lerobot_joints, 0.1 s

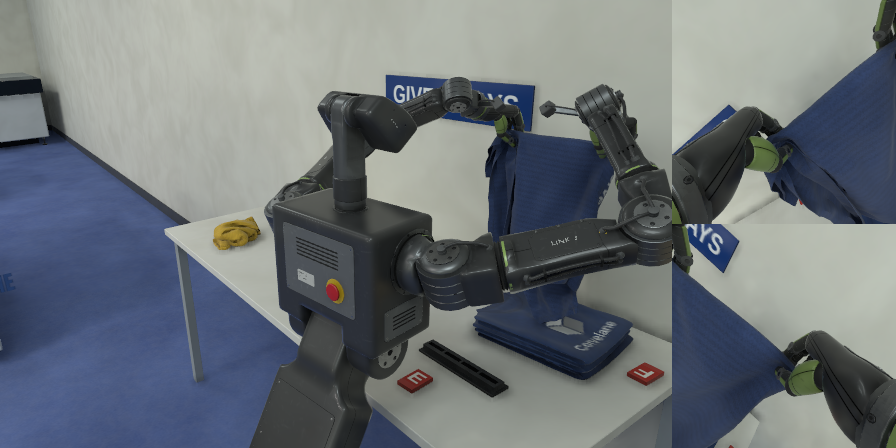R joints 114 53 -75 95 72 -71 37, 578 -241 540, 43 7 -90, 89 14 43, 0, tips 20 48 120, 23 63 126, 5 61 125, -12 55 122, -28 56 110. L joints 112 17 -73 85 57 -80 57, 583 -11 537, 41 -10 -91, -89 18 -42, 1, tips 19 -46 121, 20 -64 127, 5 -60 126, -13 -53 122, -28 -55 109. Torso joints 467. Base. Camera -666 -729 828, 63 70 -34, 74 -68 -3
{"right_j1.pos": 114.0, "right_j2.pos": 52.6, "right_j3.pos": -75.2, "right_j4.pos": 95.2, "right_j5.pos": 71.6, "right_j6.pos": -70.7, "right_j7.pos": 36.8, "right_grip.pos": 0, "right_thumb_x.pos": 20.4, "right_thumb_y.pos": 48.1, "right_thumb_z.pos": 120.0, "right_index_x.pos": 22.7, "right_index_y.pos": 63.4, "right_index_z.pos": 126.4, "right_middle_x.pos": 5.0, "right_middle_y.pos": 60.7, "right_middle_z.pos": 125.3, "right_ring_x.pos": -12.4, "right_ring_y.pos": 55.3, "right_ring_z.pos": 122.5, "right_little_x.pos": -27.7, "right_little_y.pos": 55.9, "right_little_z.pos": 109.5, "left_j1.pos": 111.8, "left_j2.pos": 17.1, "left_j3.pos": -72.8, "left_j4.pos": 84.8, "left_j5.pos": 57.4, "left_j6.pos": -80.1, "left_j7.pos": 56.7, "left_grip.pos": 1, "left_thumb_x.pos": 18.7, "left_thumb_y.pos": -46.2, "left_thumb_z.pos": 120.9, "left_index_x.pos": 20.3, "left_index_y.pos": -63.8, "left_index_z.pos": 126.6, "left_middle_x.pos": 4.7, "left_middle_y.pos": -59.7, "left_middle_z.pos": 125.9, "left_ring_x.pos": -12.6, "left_ring_y.pos": -53.0, "left_ring_z.pos": 121.7, "left_little_x.pos": -28.0, "left_little_y.pos": -54.9, "left_little_z.pos": 109.2, "t1.pos": 467.1, "forward.pos": 0.0, "left.pos": 0.0, "turn_left.pos": 0.0}

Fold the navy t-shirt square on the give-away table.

{"right_j1.pos": 114.0, "right_j2.pos": 52.6, "right_j3.pos": -75.2, "right_j4.pos": 95.2, "right_j5.pos": 71.6, "right_j6.pos": -70.7, "right_j7.pos": 36.8, "right_grip.pos": 0, "right_thumb_x.pos": 21.5, "right_thumb_y.pos": 77.8, "right_thumb_z.pos": 100.9, "right_index_x.pos": 20.0, "right_index_y.pos": 34.7, "right_index_z.pos": 113.8, "right_middle_x.pos": 5.0, "right_middle_y.pos": 47.4, "right_middle_z.pos": 118.8, "right_ring_x.pos": -12.1, "right_ring_y.pos": 53.8, "right_ring_z.pos": 121.9, "right_little_x.pos": -27.7, "right_little_y.pos": 55.8, "right_little_z.pos": 109.5, "left_j1.pos": 111.9, "left_j2.pos": 17.1, "left_j3.pos": -72.8, "left_j4.pos": 84.8, "left_j5.pos": 57.3, "left_j6.pos": -80.1, "left_j7.pos": 56.8, "left_grip.pos": 0, "left_thumb_x.pos": 21.8, "left_thumb_y.pos": -79.2, "left_thumb_z.pos": 98.5, "left_index_x.pos": 19.7, "left_index_y.pos": -33.8, "left_index_z.pos": 113.2, "left_middle_x.pos": 4.9, "left_middle_y.pos": -45.8, "left_middle_z.pos": 118.9, "left_ring_x.pos": -12.5, "left_ring_y.pos": -53.0, "left_ring_z.pos": 121.3, "left_little_x.pos": -27.9, "left_little_y.pos": -55.3, "left_little_z.pos": 109.2, "t1.pos": 467.1, "forward.pos": 0.0, "left.pos": -0.1, "turn_left.pos": 0.0}
